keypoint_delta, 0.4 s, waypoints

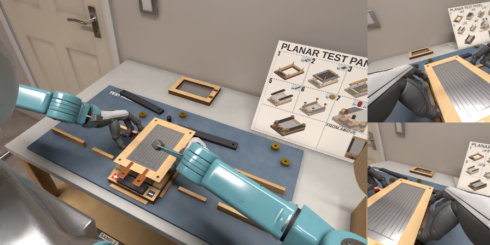R -9 563 466, -43 86 25, 54 3 84, 36, tips 15 8 124, 21 86 126, 5 34 78. L -152 563 543, 45 86 -23, -41 -3 -91, 36, tips 16 -8 125, 22 -84 125, 6 -34 78. Base. Camera 614, 0 67 74, 100 0 0

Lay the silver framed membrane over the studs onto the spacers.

R505506498502500504497500496t502501500i500500500m500500500 L495506502499501497502501505t498500499i500499500m500500500 B500500500
